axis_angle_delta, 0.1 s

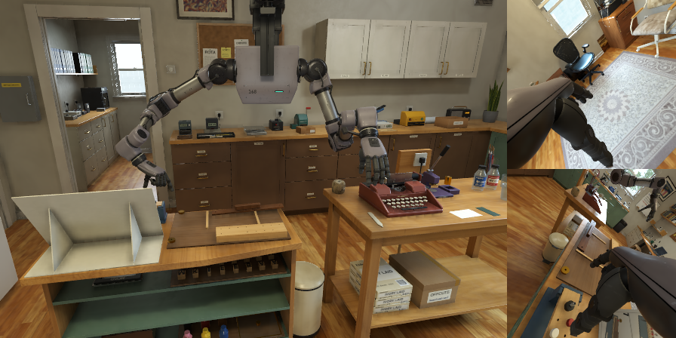R 301 -475 996, 6 1 -100, -3 100 1, 72, tips 15 -12 123, 26 105 124, 5 43 75, -11 40 66, -27 38 59. L 488 350 1125, 0 0 -100, -100 0 0, 96, tips 15 12 123, 26 -105 124, 5 -106 125, -16 -106 122, -40 -102 103. Base. Camera 1527 -29 1478, -95 -2 -30, -2 100 -1

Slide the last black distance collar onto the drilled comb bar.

right position: 0.6 1.3 0.0; rotation: 0.29 -0.87 0.41 1.2; gripper: 6.5; thumb: 0.0 0.8 0.2; index: -0.1 -0.6 0.1; middle: 0.0 0.0 0.0; ring: 0.0 0.0 -0.1; little: 0.0 0.0 0.0
left thumb: 0.0 0.0 0.0
base: 0.0 0.0 0.0
